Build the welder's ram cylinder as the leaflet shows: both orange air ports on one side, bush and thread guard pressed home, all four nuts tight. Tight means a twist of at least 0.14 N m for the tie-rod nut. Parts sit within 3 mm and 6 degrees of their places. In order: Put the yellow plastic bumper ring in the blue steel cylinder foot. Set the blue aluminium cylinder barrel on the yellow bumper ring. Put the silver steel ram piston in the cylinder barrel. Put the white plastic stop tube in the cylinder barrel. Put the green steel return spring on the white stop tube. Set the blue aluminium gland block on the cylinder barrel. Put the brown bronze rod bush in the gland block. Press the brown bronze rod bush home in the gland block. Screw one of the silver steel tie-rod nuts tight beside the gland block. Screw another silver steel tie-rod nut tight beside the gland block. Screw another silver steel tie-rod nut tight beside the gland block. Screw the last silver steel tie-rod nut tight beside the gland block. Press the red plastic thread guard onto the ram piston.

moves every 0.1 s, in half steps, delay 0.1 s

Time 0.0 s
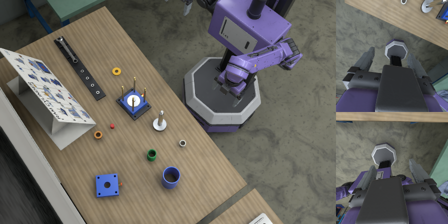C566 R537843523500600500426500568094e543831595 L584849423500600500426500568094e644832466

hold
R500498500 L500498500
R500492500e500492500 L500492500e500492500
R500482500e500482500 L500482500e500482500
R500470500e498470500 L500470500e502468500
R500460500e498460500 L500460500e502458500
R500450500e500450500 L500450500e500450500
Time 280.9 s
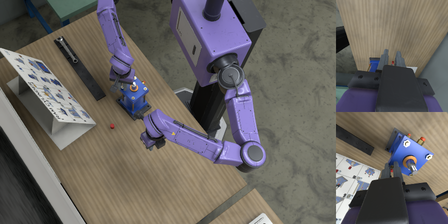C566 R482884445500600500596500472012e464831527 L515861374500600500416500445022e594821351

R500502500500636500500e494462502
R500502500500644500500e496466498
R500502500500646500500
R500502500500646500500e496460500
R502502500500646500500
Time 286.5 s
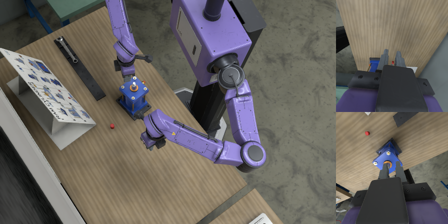C566 R487867450500600499461500592022e469787529 L515861373500600500417500445022e594821351

R532510532502394500500e481540523
R532524530500410500500e481542517
R528540528500432500500
R521552521500460500500
R513556515
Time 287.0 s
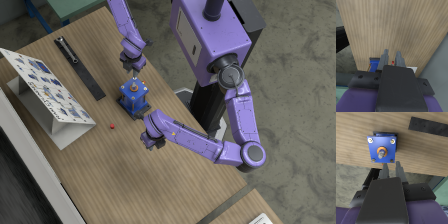C566 R494871456500600500413500550022e466795532 L515861373500600500417500445022e594821351

R508540506
R504522502500498500500
hold
hold
hold
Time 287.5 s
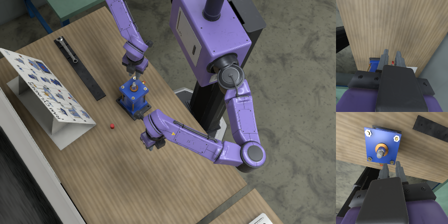C566 R495877457500600500411500545022e465797532 L515862373500600500417500445022e594821351

hold
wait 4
R500514500e496514498
R500528500e494522496
R500538500
R500536500
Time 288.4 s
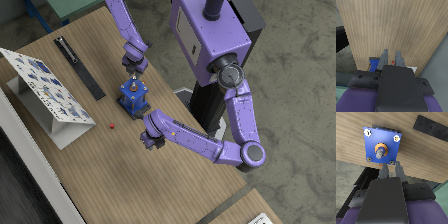C566 R495880457500600500411500545022e464800531 L515862373500600500417500445022e594821351

R500526500
hold
hold
hold
R500500500500500500478
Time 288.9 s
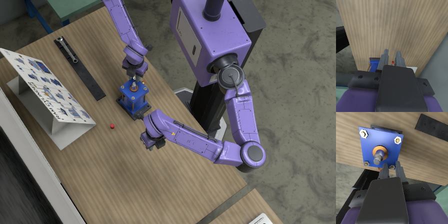C566 R495884457500600500411500545022e464801530 L515862373500600500417500445022e594821351

hold
hold
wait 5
R500500500500514500500
R500500500500526500500
R500500500500538500500e502490498
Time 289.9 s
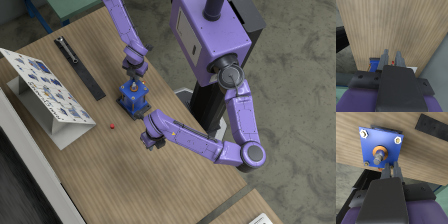C566 R495884457500600500412500548012e464801530 L515862373500600500417500445022e594821351

R500500500500540500500
R500500500500530500500
R500500500500518500500
hold
hold
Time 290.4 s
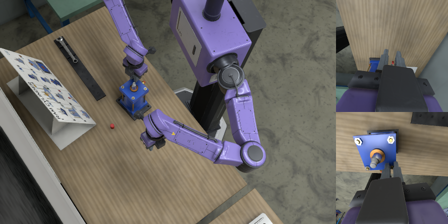C566 R495884457500600500423500564012e465799529 L515862373500600500417500445022e594821351

hold
R500500500500502500510
R500500500500502500509
hold
hold
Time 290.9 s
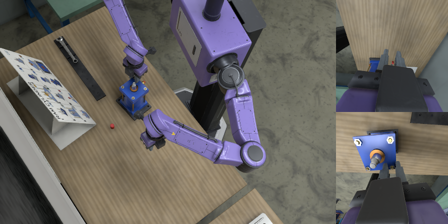C566 R495884457500600500424500565021e465799529 L515862373500600500417500445022e594821351

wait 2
R500476502
R500450500
R494420492e511462515
R489408479500504500506e514458507
R475420450500520498500e515464481
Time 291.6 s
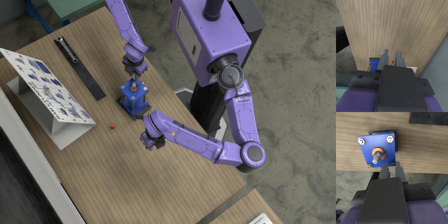C566 R494876456500600500424500565021e466794531 L515862373500600500417500445022e594821351

R458442422500538498511e519472449
R442470393500552498500e520486421
R433486376500556500505e524500403
R429496368500558500500e528510391
R429504368500560502505e534520388
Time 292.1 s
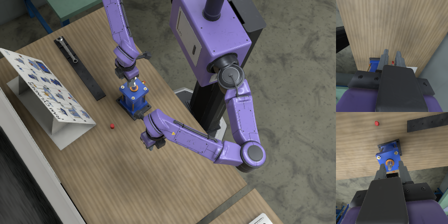C566 R484866438501600500446500584037e470791516 L515862373500600500417500445022e594821351

R435516380498556502500e536528394
R446534399498550502500e533540406
R460562428498534502500e522552431
R476586457e511558451
R487606479e502562470
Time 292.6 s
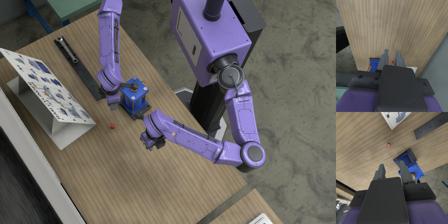C566 R473872417501600501477499597042e476799498 L515862373500600500416500445022e594821351

R494612494e497562480
R498616500e497562486
R500616500e499566486
R502618502
R502614502
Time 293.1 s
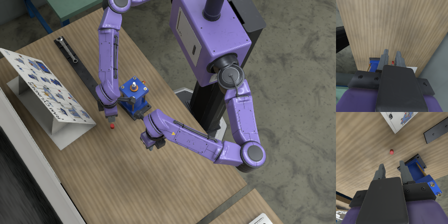C566 R471895416500600500478500598042e476812494 L515861373500600500417500445022e594821351

R502600502
R500582502
R500552500
hold
R500508500
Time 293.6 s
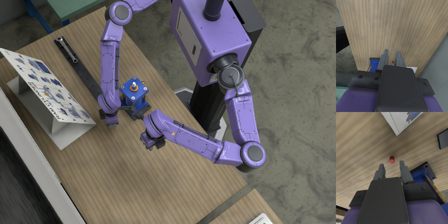C566 R472912416500600500478500598042e478821491 L515862373500600500417500445022e595821351

hold
hold
hold
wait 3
R500512502
R498524502
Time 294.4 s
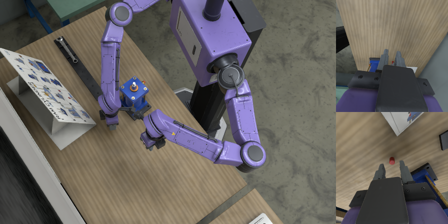C566 R472913416500600500478500598042e478821491 L515862373500600500417500445022e594821351

R500538502e504532498
R500544500
R500542500
R500534500
R500520500
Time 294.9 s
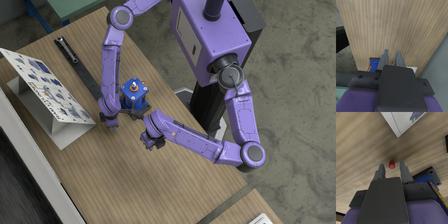C566 R471920416500600500478500598042e479827490 L515862373500600500417500445022e594821351

hold
hold
hold
R498500500500500500460
R500500500500500500460
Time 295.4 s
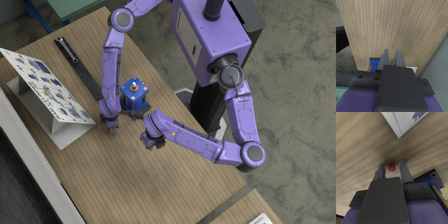C566 R471922416500600500478500598031e480828490 L515862373500600500417500445022e594821351

R500500500500500500469
hold
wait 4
R500478502
R500452502
R504420506
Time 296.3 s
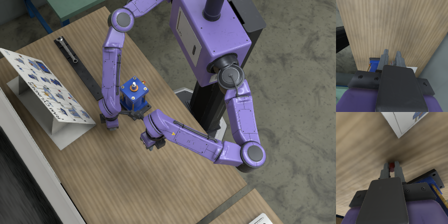C566 R471920416500600500478500598017e479826490 L515862373500600500417500445022e594821351

R509400513e477428525
R519384525e472414540
R528378538e473406547
R541378554e475400559
R550380565e480400565
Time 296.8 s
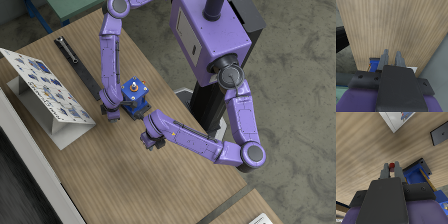C566 R474899420499600499478501598017e474808498 L515862373500600500417500445022e594821351

R556382573e488400571
R558384575e496404572
R558384579e502408574
R558386577e508414575
R554398573e512426569
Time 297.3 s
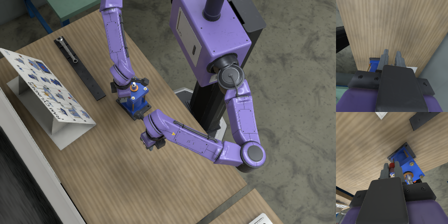C566 R486875434499600499478501598017e473788513 L515862373500600500417500445022e594821351

R549416563e513440561
R535450548
R524482531
R513500517
R506504508
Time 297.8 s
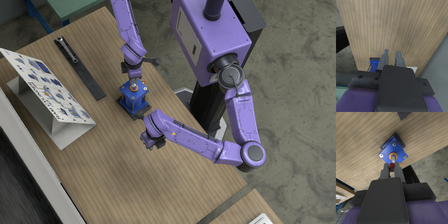C566 R494863445500600500478500598017e474780522 L515861374500600500417500445022e594821351

hold
hold
hold
R500500500
hold
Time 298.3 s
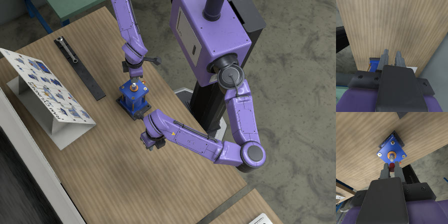C566 R494863445500600500478500598017e474780522 L515862373500600500417500445022e594821351

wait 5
R500502500
R500508500
R500512502
R500514502
R500514502
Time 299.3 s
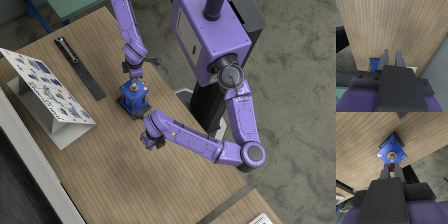C566 R494865445500600500478500598017e474781521 L515862373500600500417500445022e594821351

R500514500
R500514500
R500514500
R500514500
R500516500
